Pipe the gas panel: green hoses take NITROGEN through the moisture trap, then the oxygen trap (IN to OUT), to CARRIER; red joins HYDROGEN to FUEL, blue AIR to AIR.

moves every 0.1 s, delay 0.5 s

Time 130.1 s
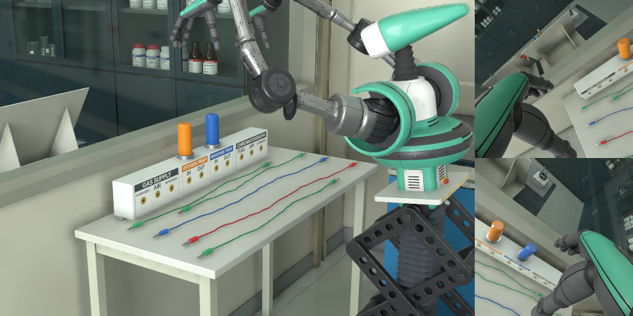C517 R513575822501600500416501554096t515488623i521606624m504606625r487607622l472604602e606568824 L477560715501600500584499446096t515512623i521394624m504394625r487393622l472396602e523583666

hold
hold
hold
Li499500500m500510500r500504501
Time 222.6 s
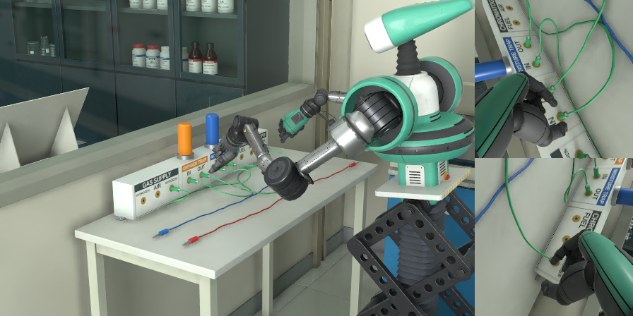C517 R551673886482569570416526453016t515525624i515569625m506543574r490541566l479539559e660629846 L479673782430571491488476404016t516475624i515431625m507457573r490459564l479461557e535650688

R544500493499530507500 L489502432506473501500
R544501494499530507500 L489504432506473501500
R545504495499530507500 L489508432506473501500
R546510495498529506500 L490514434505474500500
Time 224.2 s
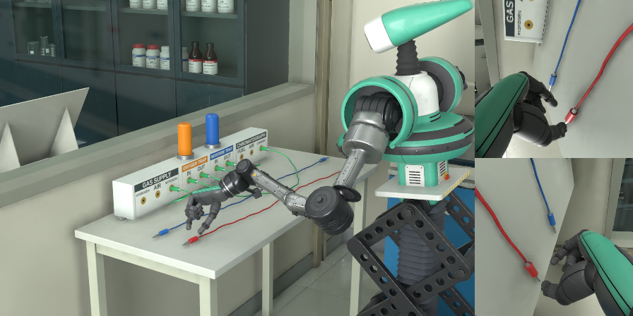C517 R608688879539576551421500561016t515525624i515569625m506543574r490541566l479539559e684611843 L471688703460577450578500438016t515475624i515431625m507457574r490459566l478461559e558652642

R498513495 L499513497500499500500
R499510496 L499509498500499500500
R500505498
hold
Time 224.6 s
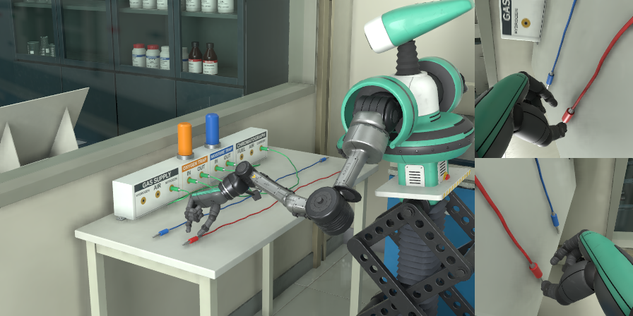C517 R608692878540576551421500561016t515525624i515569625m506543574r490541566l479539559e684614843 L471691702461577449579500439016t515475624i515431625m507457574r490459566l478461559e559653643

Rt501504499i500496499
Rt501510498i501490498m500500498r500500497l500501498
Rt502516496i502484496m501500497l500500497 Lt501497500i500502500
Rm501500497 Lt501495500i500504500
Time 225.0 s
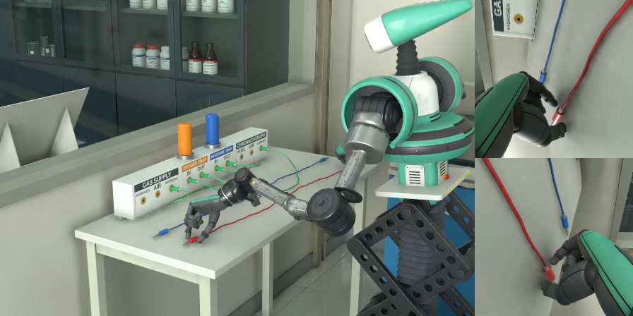C517 R607695876539577551421500561016t514525624i515569625m506543574r490541566l479539559e684618842 L470695701462577449580500440015t514474624i515431625m507457574r490459566l478461559e559654644

Rt501509498i501490498m500500497r499500497l501500497
Rt501506499i501493498m500500497 Lt501495500i500504500
Rt501507498i501492497m500500497r500500497l501501498 Lt501495500i500504500
Rm500500497r500501497l500500498 Li500505500
Rt501510497i501490497m500500497l500500498 Lt501495500i501505500
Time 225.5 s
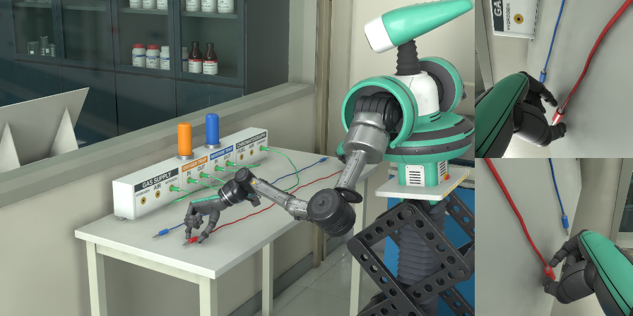C517 R607696876539577551421500561001t515535622i516560623m506543571r491541563l479539557e684618842 L470695701462577449580500440015t514474624i515431625m507457574r490459566l478461559e559654644

Rm500500497r500501497l500501498 Lt501495500i501506500
Lt501495500i501506500
Rt501510497i502489497m500501498r500501498l500501499 Lt501495500i501507500
Lt501499499i501504499
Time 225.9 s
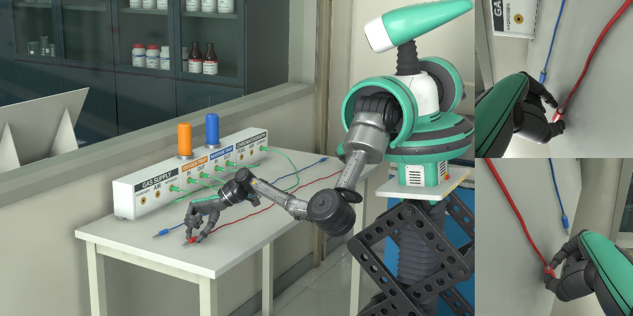C517 R607696876539577551421500561000t515536622i516559623m507543568r490540560l479539554e684618842 L470695701462577449580500440008t514469625i515435625m507457574r490459566l478461559e559654644

Lt501493498i502509497l501499499
Rt502512496m500501499r499501499l500501499 Lt501487495i502514494m500500497r500500497l501499498
Lt502483494i503517494l501500497
R500500500 L500501500m500500497r500500497l501500497
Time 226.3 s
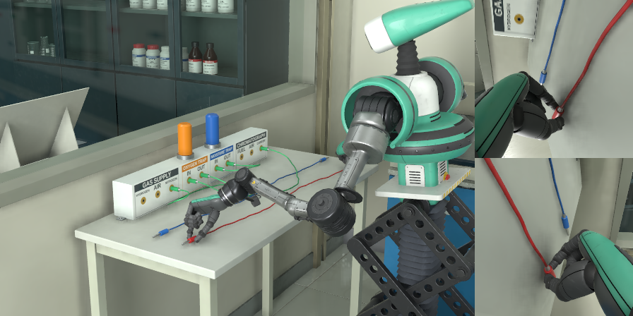C517 R607696876539577551421500561000t515536623i516559624m507543565r490542557l479540552e684618842 L470694701461577449580500440002t515464625i515438626m507457574r490459566l478461559e559654644

R496493499500497499500 L499494502499503500500m500500497r500500497
R490483498500493498500 L498484504498506500500m500500497l500500498
R479469496501488497500t501507499i501493498 L494470508497511500500t501487495i502514495m500500497r500500497l500500498
R470460493501482496500t500503500i500496499 L492461512496516499500t501491497i501509497m500500497l500500498
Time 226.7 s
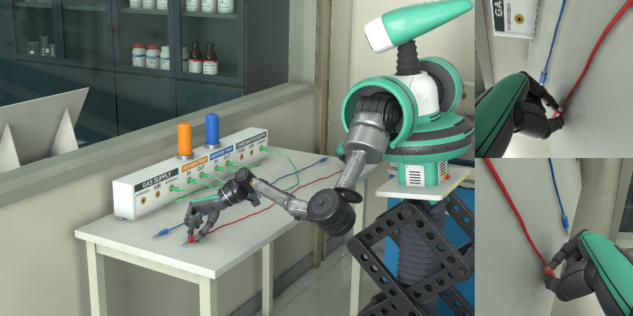C517 R607695876539577551421500561001t515536623i516559624m507544563r490543556l478541551e684618842 L470694701461577449580500440000t515463624i516440625m507456572r490459564l479461558e559654644

R459464490500477494500m500500501 L489464517495521499500t501492498i501508498m500500497r500499497l500499498
R451474488500474493500l500500501 L487473521494524499500t501490497i501510497m500500497l500499498
R445485487501472494500t501507498i501494498 L486485524494525499500t502488496i502511496m500500497r500499498
R444492487501471494500t501508497i501492497 L485492525494526499500t501487495i502513495m500499498r500499498l500499499
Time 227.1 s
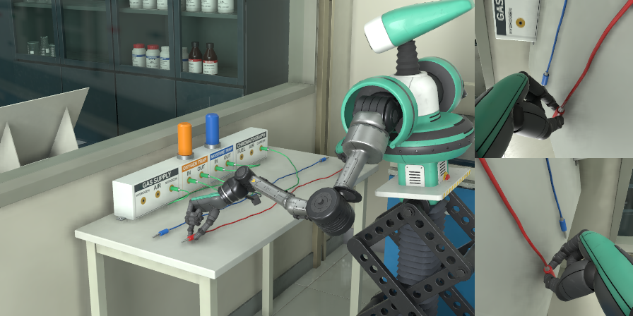C517 R604691876538576553417501556001t515536623i516559624m507545563r489543556l478542551e684615843 L470690702458576450576499435000t515463624i516440626m507456569r490460561l479461555e557651642

R443497486501472494500t501510497i501491497m500500499l501500500 L485497525494526499500t502485495i503514495l500499499
R443498486501472494500t501511496i502489496e465524502 L485498525494526499500t502484494i503516494m500499499
R442498486501471494500t501512496i502488496 L485500525494526498500r499499499l500499499
R442498486501471494500 L484500524494526498500
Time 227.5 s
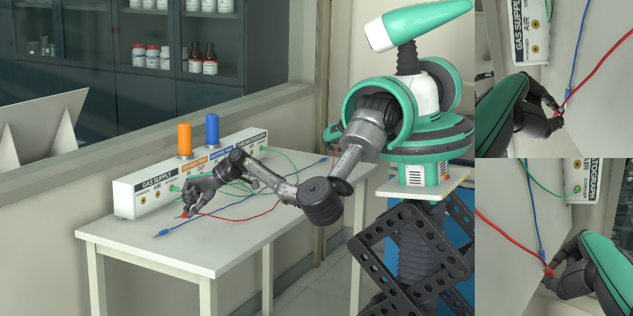C517 R586678871524573564404509526002t515535624i516559625m507545563r489543556l478542551e679622843 L464677710445573458553491416000t515464624i515440626m507456565r490459558l479460552e549643641

R443499486500471494500t501512496i502487496 L484499524494526499500
R443499487500472494500 L484499525494526499500
R444500488501472494500 L484501524494526499500
R447503490501472494500 L483504523494525499500
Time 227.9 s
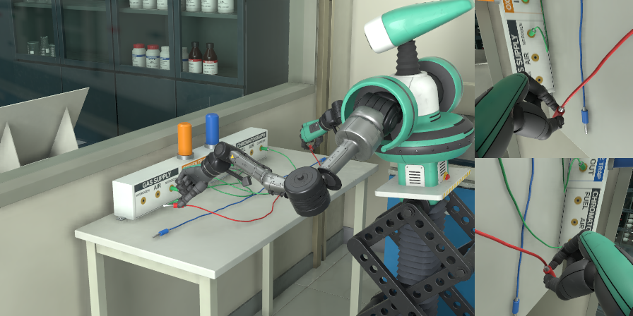C517 R561676865502570571403518486001t515536623i516559624m507545563r489543556l478542551e665633844 L457675721434571474519482403000t515463624i517440625m507455563r490458556l478459551e542639645

R455511496500474494500 L483513520495523499500
R464520502500477495500 L483521517495520499500
R477523506500483496500 L487521512496515500500
R488520507500489498500 L491516508498509501500
